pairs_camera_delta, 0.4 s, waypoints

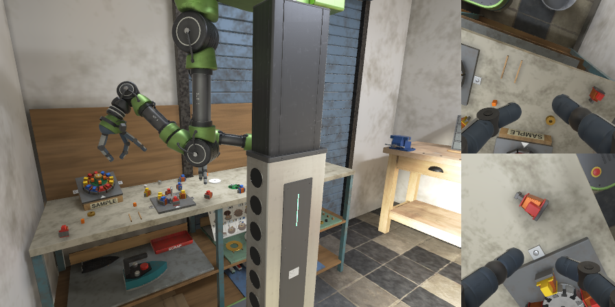R -135 109 1223, 0 94 34, 9 34 -94, 66, tips 0 -21 146, 12 104 128, -12 22 147. L -421 11 916, 1 97 23, -72 17 -67, 66, tips 0 21 145, 12 -104 128, -12 -21 147. Base. Camera 519, -1 -97 -23

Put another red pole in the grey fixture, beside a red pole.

R: position x=+27 y=+71 z=+34 rotation rx=-0.8 ry=+11.8 rz=+0.3 grip=-1 thumb thumb_x=+0 thumb_y=+0 thumb_z=+0 index index_x=+0 index_y=+0 index_z=+0 middle middle_x=+0 middle_y=+0 middle_z=+0 | L: position x=+0 y=+0 z=+0 rotation rx=+0.0 ry=+0.0 rz=+0.0 grip=-1 thumb thumb_x=+0 thumb_y=+1 thumb_z=+0 index index_x=+0 index_y=+1 index_z=+1 middle middle_x=+0 middle_y=+0 middle_z=+0
